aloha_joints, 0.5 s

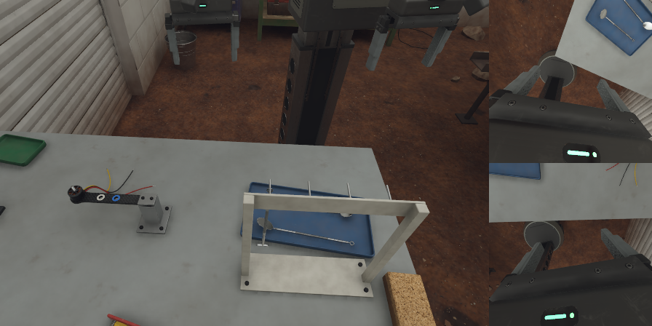R joints -9 122 17 131 -72 27 142, 342 -461 274, 0 0 -100, 0 -100 0, 110. L joints 138 -15 -122 90 -42 46 -158, 449 -85 295, 0 0 -100, 0 -100 0, 110. Torso joints 737. Camera 937 -476 574, -67 12 -73, 15 99 2
[2.408, -0.269, -2.129, 1.572, -0.725, 0.797, -2.749, 1.00, -0.158, 2.122, 0.289, 2.283, -1.263, 0.466, 2.482, 1.00, 0.737]

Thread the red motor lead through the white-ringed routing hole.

[2.405, -0.272, -2.131, 1.569, -0.725, 0.797, -2.750, 1.00, -0.172, 2.151, 0.189, 2.145, -1.223, 0.463, 2.431, 0.57, 0.738]
